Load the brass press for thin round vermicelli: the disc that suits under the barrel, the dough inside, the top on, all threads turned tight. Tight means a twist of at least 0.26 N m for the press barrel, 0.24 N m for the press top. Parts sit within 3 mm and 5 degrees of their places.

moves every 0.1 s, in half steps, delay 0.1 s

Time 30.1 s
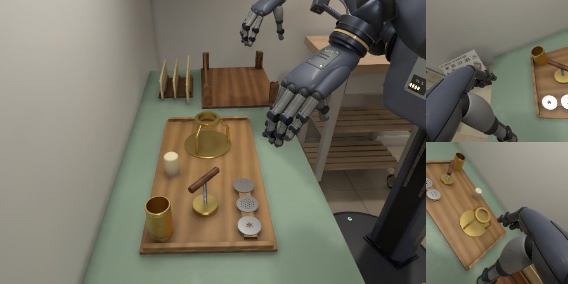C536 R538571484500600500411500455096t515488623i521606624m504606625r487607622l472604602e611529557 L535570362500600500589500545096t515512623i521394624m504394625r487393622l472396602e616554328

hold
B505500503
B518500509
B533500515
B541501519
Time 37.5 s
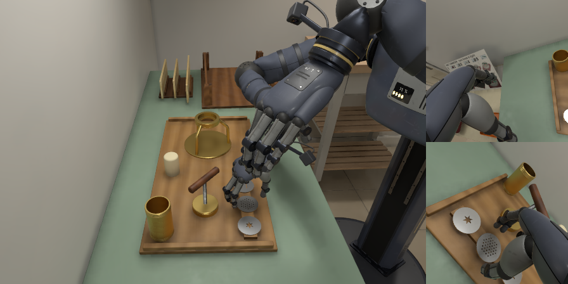C536 R520644390499600500406499467069t515505624i524589625m506589625r490540566l478539560e527599478 L523570345500600500586500551096t515512623i521394624m504394625r487393622l472396602e607554316

R500522500t500508500i500496500m500497500r500500497l501501498
R500512500t500502500i500499500m500499500r500500499l501500500
Rt500506500i500496500m500496500r500500499l500500499
Rt500498500i500499500m500498500r500500501l500500501
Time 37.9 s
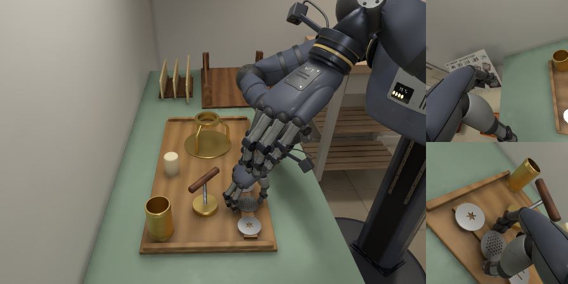C536 R520648390498600499406498467061t515510624i524586625m506587625r490540565l479539559e528601478 L523570345500600500586500551096t515512623i521394624m504394625r487393622l472396602e607554316

Rm500499500r500500501
Ri500501500
hold
Rt500501500i500499500m500499500
Rt500505500i500495500m500495500
hold
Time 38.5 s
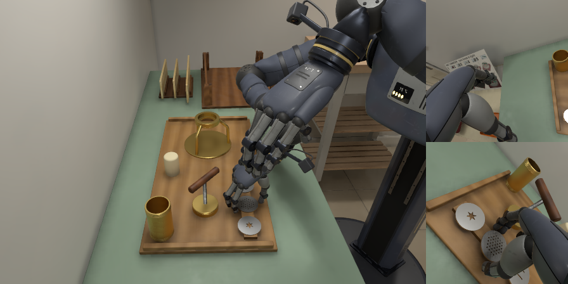C536 R520648390498600499406498467061t515509624i524585625m506585625r490540566l479539560e528601478 L523570345500600500586500551096t515512623i521394624m504394625r487393622l472396602e607554316

Rt500502500i500499500m500499500
Rt500506500i500498500m500498500r500500498l500500498
R500492502i500497500r500500497
R500478502t500506500m500497500r500500497l501500497
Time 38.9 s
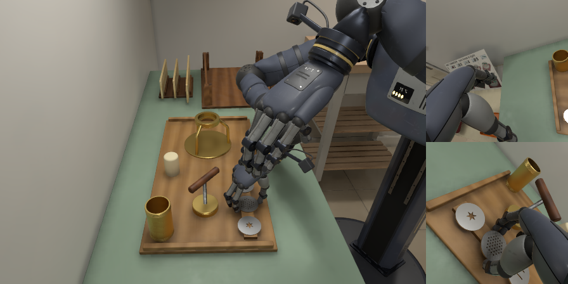C536 R520648390498600499406498467054t515513624i524581625m506582625r490540565l479539559e528601478 L523570345500600500586500551096t515512623i521394624m504394625r487393622l472396602e607554316

R498456502500498500500t500506499i500496500m500496499r500500497
R497430505500496500500r500500497l501500498e486464502
R493412519500496500500m500496499r500500497l500500498e485452519
R486408541502494500500t501507500i499497500r500501498l500500498e488450540
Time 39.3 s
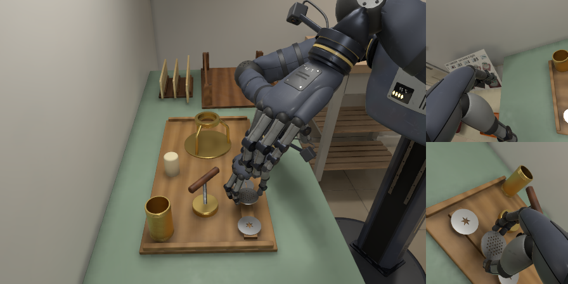C536 R520639391498600499406498465052t515514624i524580625m506581625r490540561l479539556e526597479 L523570345500600500586500551096t515512623i521394624m504394625r487393622l472396602e607554316

R478422564502494500500e496456567
R469446586500494500500r499501499l500501499e510464594
R463468599500494500500e523468612
R462484605500496500500t500506500r500501499e536472618
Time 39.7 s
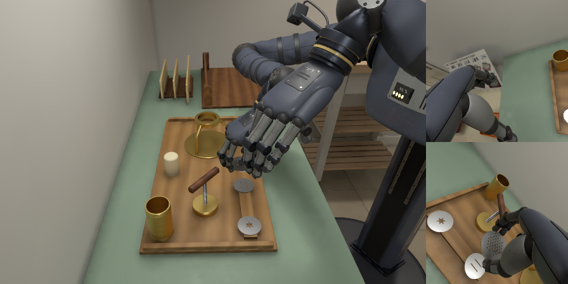C536 R515622404498600499408498461052t516514625i524580626m506581625r490541559l479540554e526587493 L523570345500600500586500551096t515512623i521394624m504394625r487393622l472396602e607554316

R462492605500496500500m500497500e548474612
R462494605500496500500t500505499e558470611
R462494605500496500500r500500501e562460600
R462492605500496500500
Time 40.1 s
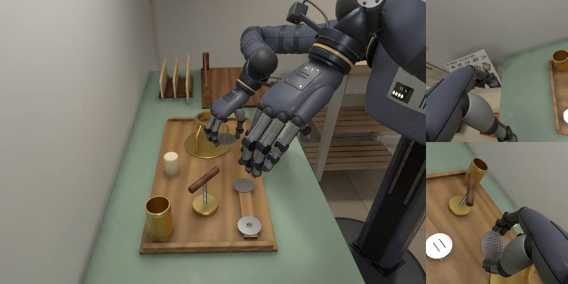C536 R506620427498600499409498458052t515513625i524580626m506581625r490542559l479540554e536581519 L523570345500600500586500551096t515512623i521394624m504394625r487393622l472396602e607553316

R463492603500496500500i500498500l500500501
R465496599500496498500
R468500584500496500500
R476504564500496500500
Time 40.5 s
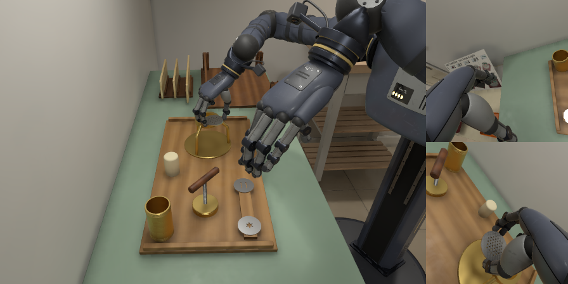C536 R498618450498600499411498455052t515513624i524580626m506581625r490542560l478540554e550573537 L523570345500600500586500551096t515512623i521394624m504394625r487393622l472396602e607554316

R484512543
R490516526
R496514513
hold
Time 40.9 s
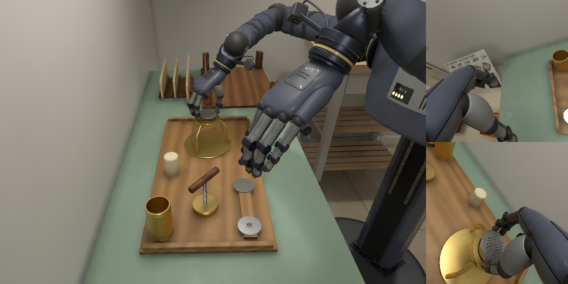C536 R494621460498600499412498453052t515513624i524580626m506581625r490542560l478540554e557570542 L523570345500600500586500551096t515512623i521394624m504394625r487393622l472396602e607554316

hold
R500498500500498502500
hold
R502500500
